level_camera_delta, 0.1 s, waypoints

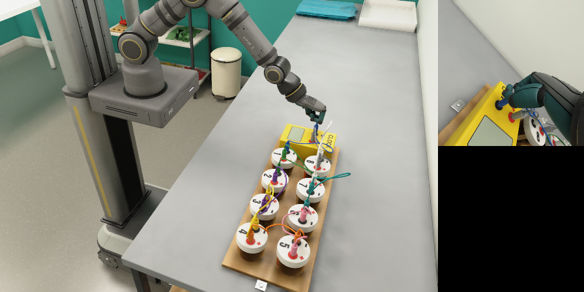R 289 626 862, 13 99 -6, 91 -14 -38, 0, tips 29 55 86, 17 35 54, 5 34 54. Base. Camera 730, -1 63 78, 100 1 0

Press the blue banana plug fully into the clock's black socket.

R501533500500499501500t499501499i500501500m500500500 B500500500
